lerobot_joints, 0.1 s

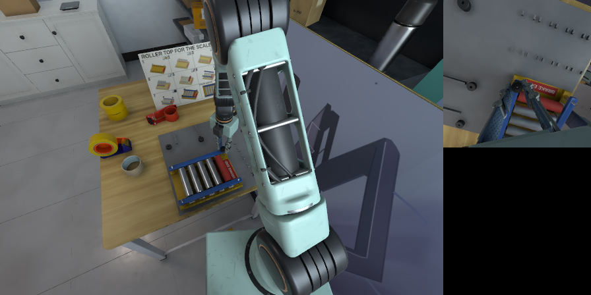R joints -22 39 -13 112 16 31 36, 479 96 82, 1 1 -100, -61 -80 -1, 26. Torso joints 327. Camera -6 132 735, 59 -3 -80, -6 -100 0
{"j1.pos": -22.3, "j2.pos": 38.5, "j3.pos": -12.8, "j4.pos": 111.5, "j5.pos": 16.0, "j6.pos": 30.9, "j7.pos": 35.8, "grip.pos": 19, "t1.pos": 327.4}

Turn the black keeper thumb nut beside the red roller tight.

{"j1.pos": -28.6, "j2.pos": 39.8, "j3.pos": -20.6, "j4.pos": 111.7, "j5.pos": 23.9, "j6.pos": 32.2, "j7.pos": 58.8, "grip.pos": 0, "t1.pos": 327.5}
